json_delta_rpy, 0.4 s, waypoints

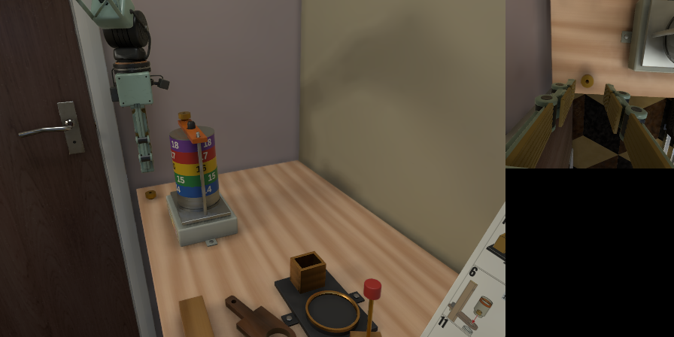R 442 934 921, 0 -1 -100, -7 -100 1, 50. Camera 408 -43 1273, 31 87 -39, 94 -35 -3

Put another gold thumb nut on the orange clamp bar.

{"arm": {"position": {"x": -3.6, "y": 4.1, "z": -62.3}, "rotation": {"roll": 0.7, "pitch": -0.3, "yaw": 30.2}}}
